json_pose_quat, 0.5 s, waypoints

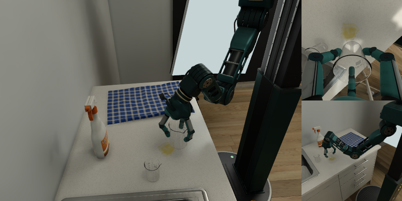R 442 324 124, 0 1 -100, -100 -8 0, 62, tips 0 -38 152, 34 20 152, -36 21 152. Camera 548 929 688, -1 -83 -56, -100 5 -5
{"arm": {"position": [0.442, 0.324, 0.124], "rotation": [0.001, -0.735, 0.678, 0.003], "gripper": 0.062, "thumb": [0.000, -0.038, 0.152], "index": [0.034, 0.020, 0.152], "middle": [-0.036, 0.021, 0.152]}}

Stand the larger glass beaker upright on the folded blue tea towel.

{"arm": {"position": [0.510, 0.134, 0.123], "rotation": [0.001, -0.584, 0.812, 0.002], "gripper": 0.048, "thumb": [0.000, -0.017, 0.145], "index": [0.008, 0.005, 0.142], "middle": [-0.008, 0.005, 0.141]}}
